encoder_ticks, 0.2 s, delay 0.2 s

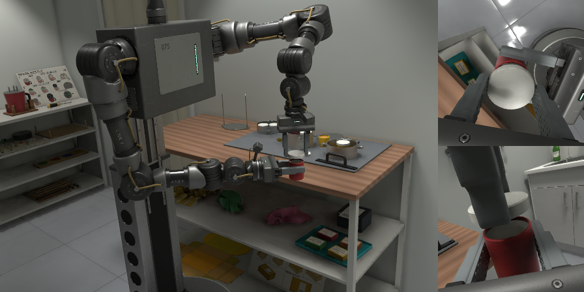R joints -1 -5 -46 92 9 -4 -5, 476 137 932, 80 61 0, 61 -80 0, 47. L joints 100 17 -115 110 -66 2 -51, 467 132 981, 0 0 -100, -80 -61 0, 53. Torso joints 825. Base. Camera 1043 -1014 1438, -58 75 -32, 80 59 -7
2039,1991,1525,3096,2147,1999,1995,47,3182,2242,741,3300,1293,2065,1462,53,825,0,0,2048

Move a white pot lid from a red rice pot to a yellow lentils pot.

2040,1989,1524,3094,2148,1998,1994,38,3206,2326,742,3372,1279,2062,1477,41,825,0,0,2048
